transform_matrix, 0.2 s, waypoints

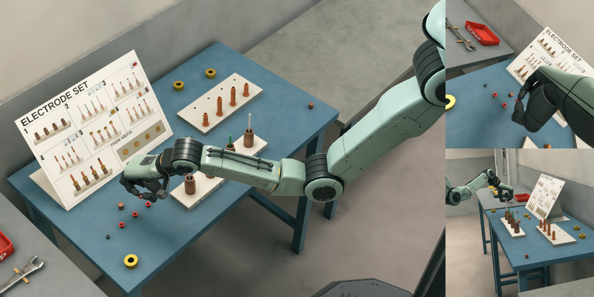R 725 223 104, 9 0 -100, 99 -5 9, 2, tips 22 40 129, 25 68 132, 8 53 77, -14 50 69. Base. Camera 103 1056 1402, 28 -62 -74, -91 -41 0
matrix: 0.049 0.995 0.090 0.725 0.999 -0.050 0.004 0.223 0.008 0.089 -0.996 0.104; gripper: 0.002; thumb: 0.022 0.040 0.129; index: 0.025 0.068 0.132; middle: 0.008 0.053 0.077; ring: -0.014 0.050 0.069
base: 0.000 0.000 0.000

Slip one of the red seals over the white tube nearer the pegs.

matrix: 0.084 0.993 0.082 0.701 0.996 -0.084 -0.003 0.183 0.004 0.082 -0.997 0.126; gripper: 0.000; thumb: 0.023 0.047 0.126; index: 0.026 0.061 0.128; ring: -0.014 0.051 0.067
